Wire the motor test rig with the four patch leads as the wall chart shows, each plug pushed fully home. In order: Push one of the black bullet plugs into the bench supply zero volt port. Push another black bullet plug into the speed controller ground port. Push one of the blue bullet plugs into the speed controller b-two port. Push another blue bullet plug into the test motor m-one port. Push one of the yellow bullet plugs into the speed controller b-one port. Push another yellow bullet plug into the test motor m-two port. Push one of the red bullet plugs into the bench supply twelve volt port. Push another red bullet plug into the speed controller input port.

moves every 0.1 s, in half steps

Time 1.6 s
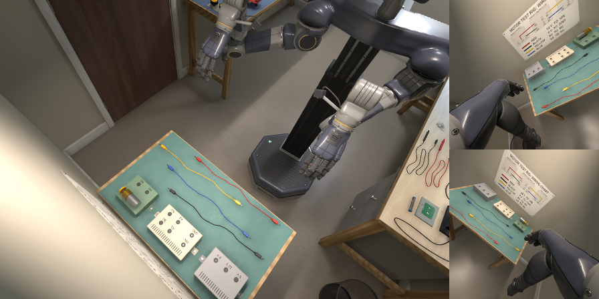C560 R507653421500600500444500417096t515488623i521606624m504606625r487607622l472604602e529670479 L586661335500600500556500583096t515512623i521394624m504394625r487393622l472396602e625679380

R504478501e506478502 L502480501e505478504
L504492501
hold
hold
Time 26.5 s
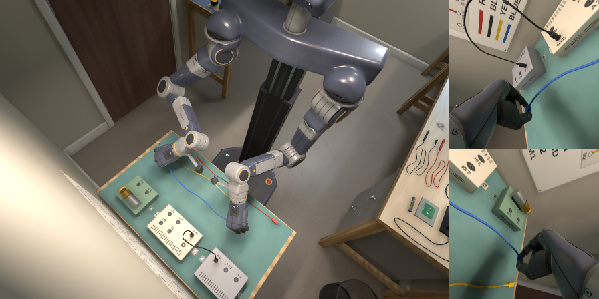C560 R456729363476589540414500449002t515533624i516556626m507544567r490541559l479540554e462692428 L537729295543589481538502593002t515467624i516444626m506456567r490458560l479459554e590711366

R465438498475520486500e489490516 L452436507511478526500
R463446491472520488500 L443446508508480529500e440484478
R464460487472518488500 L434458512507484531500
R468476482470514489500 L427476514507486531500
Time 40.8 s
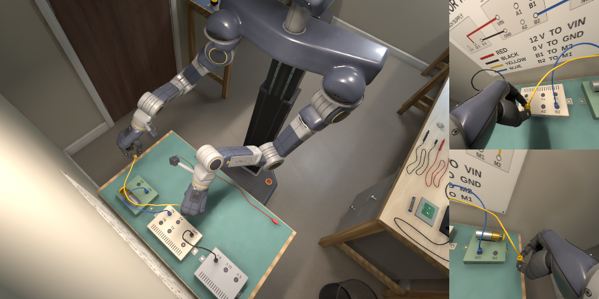C560 R431712356506598480410497457002t515533624i516555626m507544565r490542558l478541552e472699445 L484712306480598505524500597000t515462625i516440626m507456565r490458558l479459553e564702357

R486500454472482488500m500501498r499501498l500501498 L437500473505520533500r500499498
R490502455473480486500t501510497m500501498e493494502 L443504475507522531500
R495510461475478486500e494496505 L450512477508522529500t501489497m500499499
R497518468477478487500 L458520479509524528500
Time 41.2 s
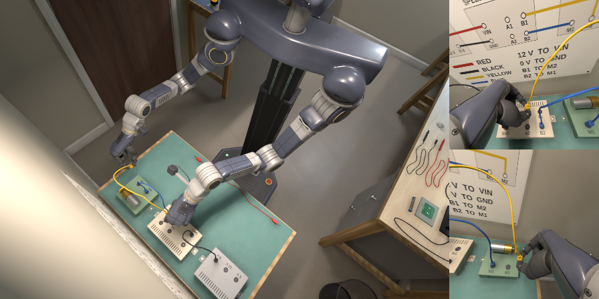C560 R429714346521591465417498444002t515533624i516555626m507545563r489543556l478542551e471698445 L470714301461591516539501592000t515462624i516440625m507455563r490457557l478459552e563700354

R500528473477476485500 L467530486509526526500
R502536478477476485500 L472536488510526524500
R503544484480476484500 L480548490512526524500
R503552488482476484500 L485554494512526522500
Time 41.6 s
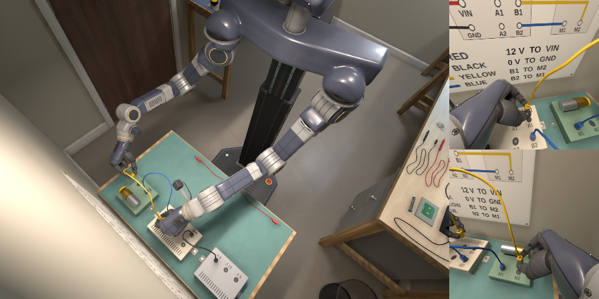C560 R429722341540581457429498430002t515533624i516555626m507545563r489543556l478542551e472699444 L463722299451581533557501582000t515462625i516440625m507455563r490457557l478459552e565700351

R504554493486480485500 L493556496511522520500
R506550495489484488500 L496554499508516515500
R506538500 L502542501504508507500
R506522502498498499500e499500498 L504524501
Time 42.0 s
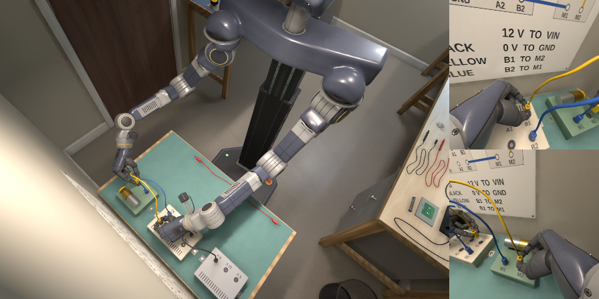C560 R430732340549575456436497424002t515533624i516555626m507545563r489543556l478542551e472700442 L462732299448574542564502577000t515462625i516440625m507455563r490457557l478459552e565700348

R504508501t501509498i501491497 L506510502t502490497i501509498l500500499
Rt501506498i501494498m500500501 L503504503t502494498i501506499l501500500
Rt501505499i501495499m500499502r500499502l501499502 Li500505499m499501502r500501501l501500501
Rm500499503 Lt501495498m499501503r500501502l501501502
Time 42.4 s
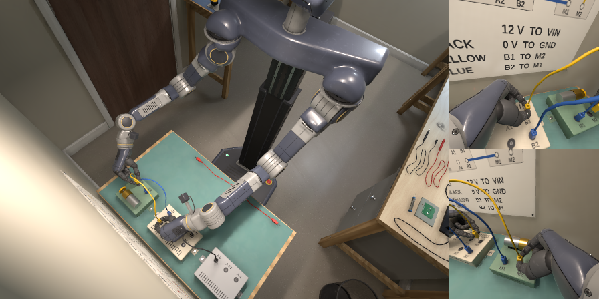C560 R430733340549575455435497424003t515533624i516556626m507545564r490542557l478541552e472700442 L462733299448574542564502577000t516462625i515439626m506455564r490457557l479459552e566700348

Rm500499503r500499503l501499503 Lm500501504r500501503l500501502
Li501506498l500501502
hold
hold
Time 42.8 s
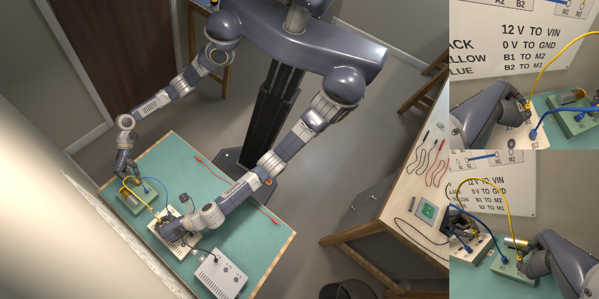C560 R430733340549575456435497424002t515533624i516556626m507544567r490542560l479541554e472700442 L462733299448574542564502577000t516463624i516440626m507456567r490458560l478460554e566700348

hold
hold
hold
R504498501
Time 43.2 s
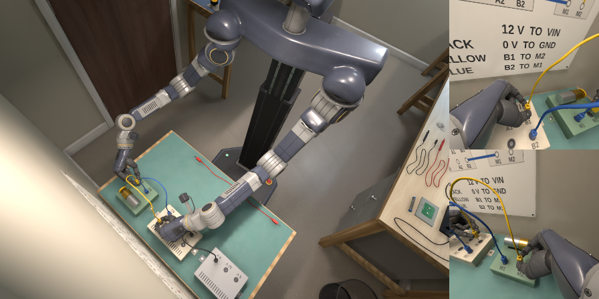C560 R430733340549575456435497424002t515533624i516556626m507544567r490542560l479541554e472700442 L462733299448574542564502577000t516463624i516440626m507456567r490458560l478460554e566700348

hold
hold
hold
R501500502 L502502501
R501504504 L502506501
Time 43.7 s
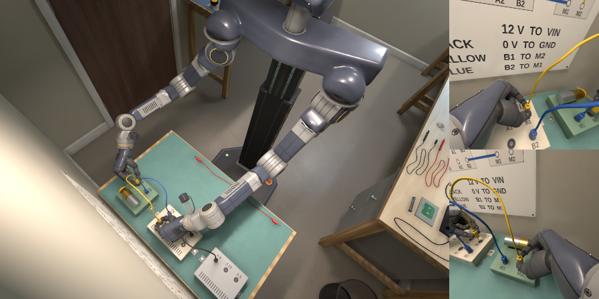C560 R430733340549575456435497424002t515533624i516556626m507544567r490542560l479541554e472700442 L462733299448575542564502577000t516463624i516440626m507456567r490458560l478460554e566700348

R501508502 L502508501
R502510501 L502510501
R502510501 L502512501
R502510501 L502510501
